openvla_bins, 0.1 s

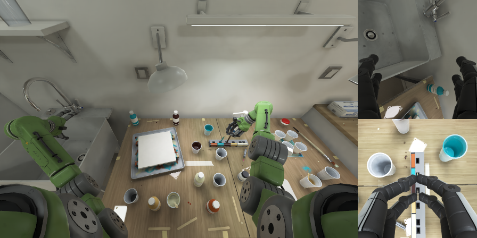R 351 98 819, -44 60 67, -1 -75 66, 0, tips 18 -7 146, 18 6 146, -18 8 146, -18 -7 146. L -625 32 669, -30 0 95, 29 -95 9, 126, tips 18 74 147, 18 -74 147, -18 -74 147, -18 74 147. Base. Head 0 48. Camera 831, 0 -67 -74

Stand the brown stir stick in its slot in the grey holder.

128 132 132 128 128 128 0 128 128 128 128 128 128 128 128 128 128 128 128 128 128 128 128 128 128 255 128 128 128 128 128 128 128 128 128 128 128 128 128 128 128 128 128
